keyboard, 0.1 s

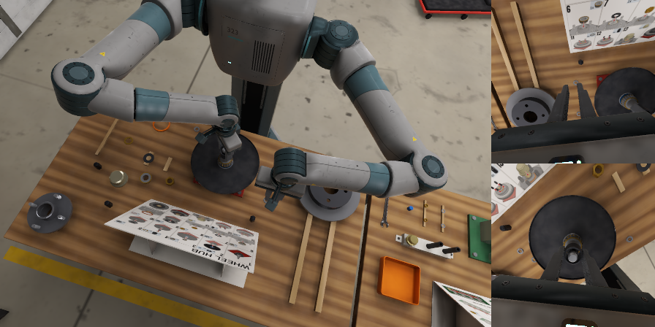R -15 899 428, 0 100 1, -48 -1 88, 39. L 137 842 247, 0 100 0, -96 0 29, 20. Base. Camera 1044, 6 92 39, 100 -6 0

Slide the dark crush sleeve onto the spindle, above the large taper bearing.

R> f5 x10
